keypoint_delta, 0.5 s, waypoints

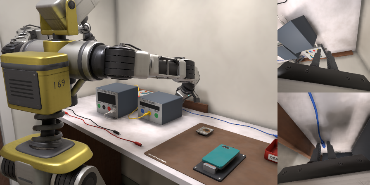R 219 417 1246, -23 85 47, -72 17 -67, 20. L -226 193 1340, 34 94 9, -23 -1 97, 21. Base. Camera 435, 0 26 96, 100 0 0

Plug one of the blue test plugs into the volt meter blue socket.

R499503500487503487516496514 L500500500 B500500500
